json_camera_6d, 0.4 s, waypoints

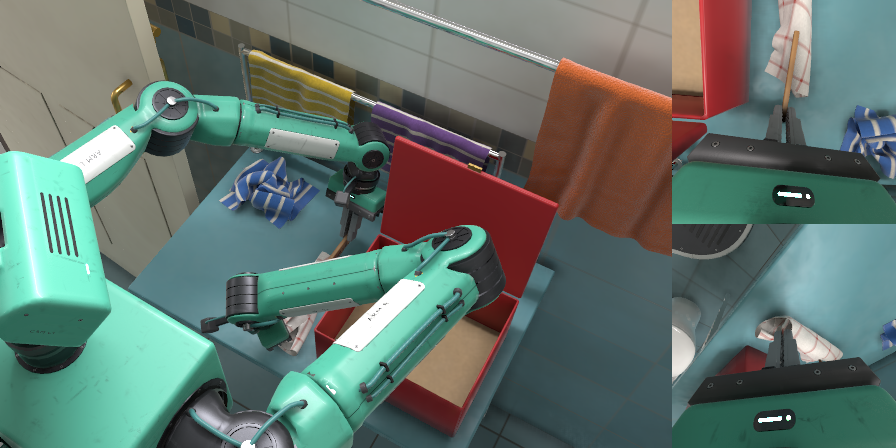R -108 195 1415, 17 34 92, -43 -82 38, 2. L 25 17 1504, -16 76 63, -81 -46 35, 7. Base. Camera 1328, -1 -57 -82
{"right": {"position": [-0.108, 0.195, 1.415], "rotation": [-0.887, 0.463, -0.006, -0.430, -0.818, 0.381], "gripper": 0.002}, "left": {"position": [0.025, 0.017, 1.504], "rotation": [-0.559, 0.455, -0.693, -0.814, -0.461, 0.354], "gripper": 0.007}, "base": [0.000, 0.000, 0.000]}

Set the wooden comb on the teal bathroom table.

{"right": {"position": [-0.112, 0.197, 1.410], "rotation": [-0.892, 0.451, -0.039, -0.427, -0.809, 0.403], "gripper": 0.005}, "left": {"position": [0.025, 0.009, 1.499], "rotation": [-0.560, 0.455, -0.693, -0.814, -0.461, 0.355], "gripper": 0.005}, "base": [0.000, 0.000, 0.000]}
